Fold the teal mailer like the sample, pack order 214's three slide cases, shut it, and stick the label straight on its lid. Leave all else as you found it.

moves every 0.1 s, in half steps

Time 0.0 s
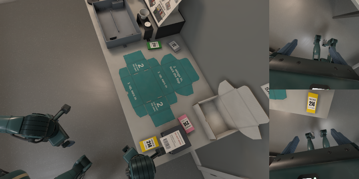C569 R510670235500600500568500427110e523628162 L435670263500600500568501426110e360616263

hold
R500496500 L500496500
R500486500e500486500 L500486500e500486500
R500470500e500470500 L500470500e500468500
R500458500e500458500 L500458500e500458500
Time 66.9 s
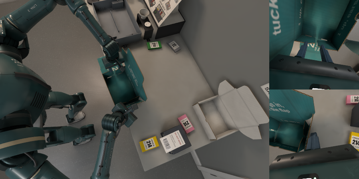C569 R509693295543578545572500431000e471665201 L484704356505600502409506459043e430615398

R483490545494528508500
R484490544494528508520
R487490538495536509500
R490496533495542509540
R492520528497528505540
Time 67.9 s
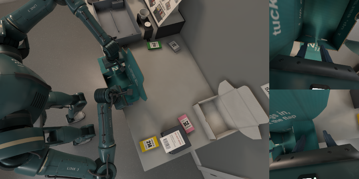C569 R503695309549585521540500408059e480672226 L484704356505600502409506459043e430616398

hold
hold
R504520509500498500510
R505538516500500500507
R505546521
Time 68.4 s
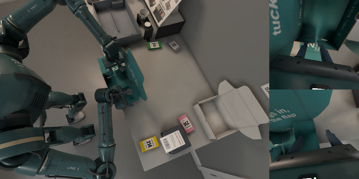C569 R503698311549585522540500408076e479673227 L484704356505600502409506459043e430616398

R509546521499500502483
R509540521
R507536517498500499483
R507534513
R508534506500500500492
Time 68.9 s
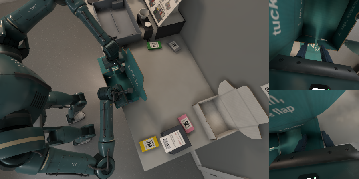C569 R504708316549585521540500408051e477677230 L484704356505600502409506459043e430616398

R507536499
R505540498499500502486
R505542494
R504540493501500503490
R505528491499500502475
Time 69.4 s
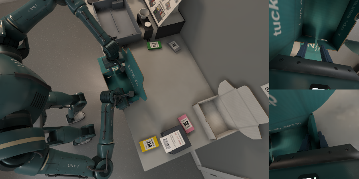C569 R506714314549585521540500408029e475680228 L484704356505600502409506459043e430616398

R506514489498500499490
R506512488497502501490
R507512486495502502490
R507512486493502501490
R506512489494502499490
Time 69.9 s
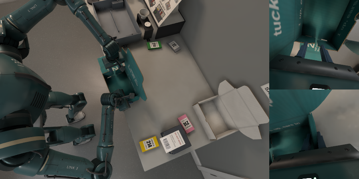C569 R506715313548584524541503409019e475679225 L484704356506600502409506459043e430616398

R505512491493502501490
R505514491493502501491
R504514493493502501493
R502512496495502502495
R503512499495502502495
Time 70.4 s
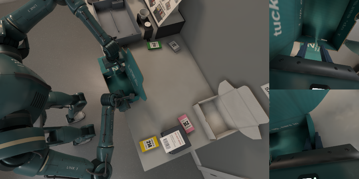C569 R506715312549584523541501409009e475679225 L484704356505600502409506459043e430616398

R503514499496502503497
R502518496
R502526496
R500536496e496504498
R500548496496502503508
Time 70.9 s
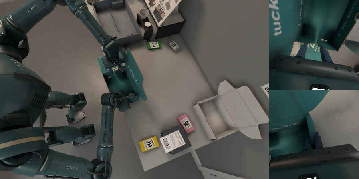C569 R506716312549584522541500409010e475679225 L484704356506600502409506459043e430616398

R500556496
R504548497
R505548498
R506546497
R506544497500502496500
hold
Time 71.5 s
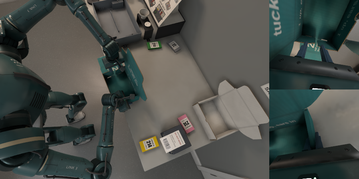C569 R506719311547586521541500409009e474680225 L484704356506600502409506459043e430616398

hold
R507540499500502496490 L494500508498500508471
R507536499 L485478512494498511467
R506532501 L471474525481476497500
R508528502 L457488543471452482479
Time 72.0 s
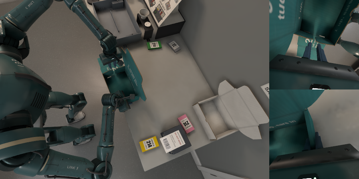C569 R506719311547586521541500409009e475680225 L479700360506600493414502449014e424615404

R508524502 L450502553464438474500e376526602
R507522504 L451508551466438471490e363542593
R507518504 L444520543472438467500e358558577
R507514504 L435532534477440466500e357566558
R507510504 L435534525482444466500e365576538
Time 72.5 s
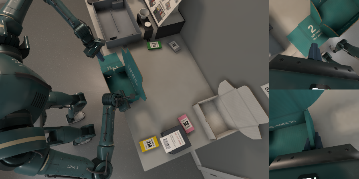C569 R506719312547586521541500409009e475680226 L463704372543588480455502410000e388627426

R505508503e497504501 L440532520485448468500e373582519
R505506503e500502500 L444532520489450469500e390568503
R504506502 L442544520493454474500e417552495
L444550516498458478500e447540493
L465556511498472486500
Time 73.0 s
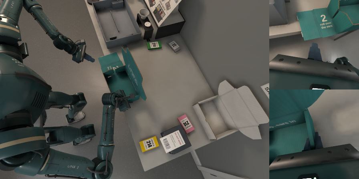C569 R506719312547586521540500409009e475679226 L447716377567574497495500400000e363643427

L492558507
L505562507501498498500
L507560508
L519542512
L533516515
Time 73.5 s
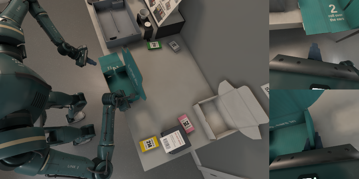C569 R506719312547586521540500409009e475679226 L449728379568573499498500400000e367650427

L541504517
L540502519
L527502514
L512500504
hold
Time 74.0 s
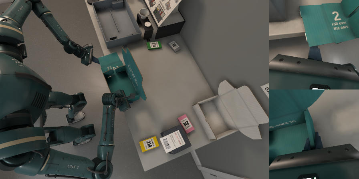C569 R506719312547586521540500409009e475679226 L456729382568573499498500400000e372650427

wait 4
L497502501
hold
L500502500
hold
hold
L504464505
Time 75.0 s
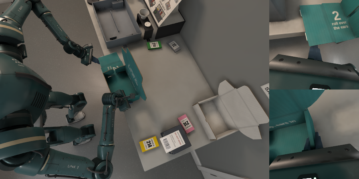C569 R506719312547586521540500409009e475679226 L456728382568573499498500400000e371650427

L506428505
L509412500e481456506
L512414490
L517418480501496503500
L521424468500492504500
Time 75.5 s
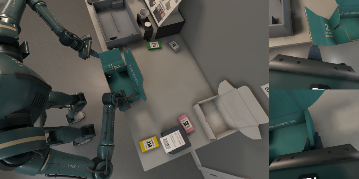C569 R507719312548586520538500408009e475680226 L459705379567574500500500400000e369641428

L527430458499484506500
L530436452500476509500
L535448446500472513500
L540460442500468513500e647474464
L539476451499472511500e625480459
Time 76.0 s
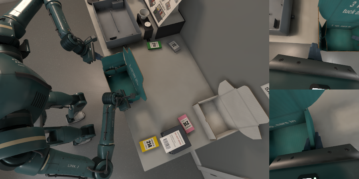C569 R507719312548586520539500408009e475680227 L467691365558581513522500403000e396637425

R500506500502496496500 L535486459499478506500
L532494469498480504500
L533494472498482504517
L538494479500486504500
R498506504 L545496487499490506540
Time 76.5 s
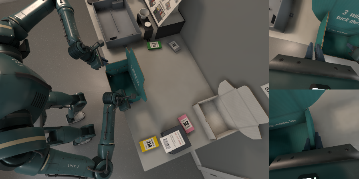C569 R507719312547586518536500407009e475680227 L474689358551584520536501407010e415635415

L548504498498492504536
L549514501497496501540
L537530499498498499540
L526538498498500499540e512514490
L522542498500500500533
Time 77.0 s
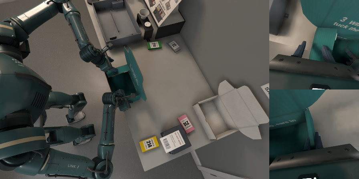C569 R507718312548586520538500408009e475680227 L484695357548585521539500408059e421637411

L522542496501500498522
L523544494
L523544491500500500487
L518538491
L514532491500500500483
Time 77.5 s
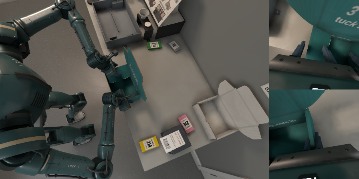C569 R507718312548586520539500408009e475680226 L489705355549585521539500408055e424643407

L512532495
L509534500500500500492
L504536505
L500536504500500500490e498514499
L496536507502500501490e497510501
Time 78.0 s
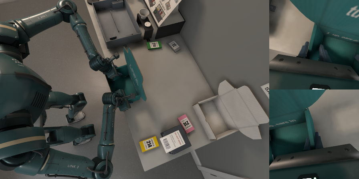C569 R507718312548586520539500408009e475680226 L490712356549585521540500408035e425647406

L495536506500500500490e494514503
L493524510500500500472e493508505
L493514510499500502490
L494512512503498504490
L493510514504496505490
